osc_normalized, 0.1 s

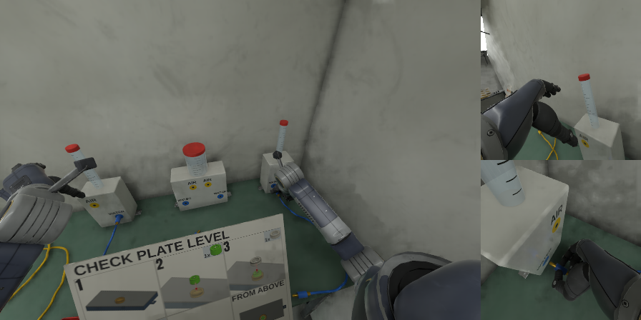R 545 -324 36, 40 31 -86, 10 -95 -30, 2, tips 20 34 107, 18 57 109, 7 45 62, -10 43 55, -22 42 50. L 562 329 279, 67 14 -73, -47 -67 -57, 96, tips 15 12 123, 21 -106 124, 4 -106 125, -13 -107 122, -28 -104 102. Base. Camera 116 -26 595, 76 -24 -61, -30 -95 0

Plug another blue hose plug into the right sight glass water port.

[0.003, 0.000, -0.006, 0.000, 0.000, 0.000, 0.99, 0.000, 0.000, 0.000, 0.000, 0.000, 0.000, 0.000, 0.000, 0.000, 0.000, 0.000, 0.000, 0.000, 0.000, 0.000, 0.000, 0.000, 0.000, 0.000, 0.000, 0.000, -1.00, 0.000, 0.000, 0.000, 0.000, 0.000, 0.000, 0.000, 0.000, 0.000, 0.000, 0.000, 0.000, 0.000, 0.000, 0.000, 0.000, 0.000, 0.000]
